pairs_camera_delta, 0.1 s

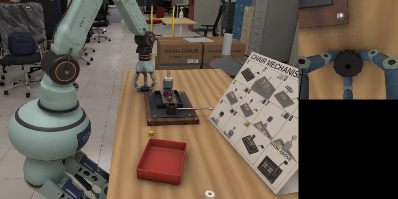R -22 -58 1289, 0 92 39, -85 -21 48, 48, tips 0 -32 146, 27 16 147, -29 16 147. Base. Camera 1304, 0 -92 -39

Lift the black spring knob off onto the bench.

position x=+0 y=-10 z=-4 rotation rx=+0.0 ry=-0.3 rz=-0.1 grip=+12 thumb thumb_x=+0 thumb_y=-8 thumb_z=+1 index index_x=+8 index_y=+4 index_z=+0 middle middle_x=-6 middle_y=+4 middle_z=+0
